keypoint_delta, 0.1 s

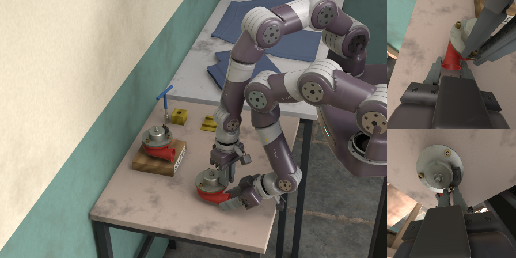R 67 1188 1371, 0 100 -1, 71 1 70, 13. L 69 1242 1337, -74 61 28, 36 1 93, 46. Base. Camera 1269, -2 59 81, 100 3 0

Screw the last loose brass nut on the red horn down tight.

R502500505513501482488501519 L500500500497500492503500506 B500500500
